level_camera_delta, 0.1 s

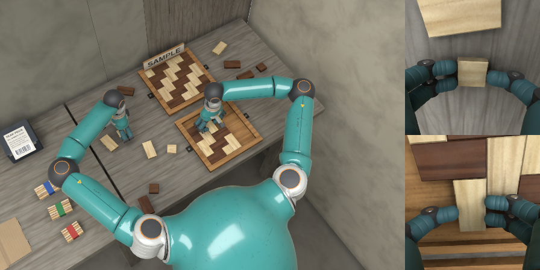R 100 1402 786, 0 100 0, -83 0 -55, 28, tips 0 -24 130, 12 21 131, -12 21 131. L -241 1414 752, 0 100 0, -56 0 83, 33, tips 0 25 130, 12 -25 131, -12 -25 131. Base. Camera 1423, 4 88 47, 100 -5 0

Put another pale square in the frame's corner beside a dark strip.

R500500500500500500501t500499500i500501500m500501500 L500500500500500500495t500500500i500505500m500505500
